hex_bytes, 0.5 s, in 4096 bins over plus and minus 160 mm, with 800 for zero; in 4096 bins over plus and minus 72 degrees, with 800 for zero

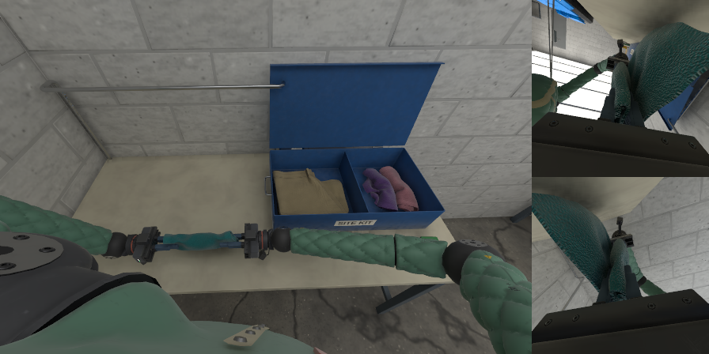R -145 737 341, -100 -1 -5, 5 -5 -100, 15. L -310 736 335, 100 -1 4, -4 5 100, 15. Base. Head 20 49. Camera 862, 0 76 65, 100 0 0

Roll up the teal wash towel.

8038157FE7FA7FE5A3E8380A7EA8018067FCA5BE86800800800800800
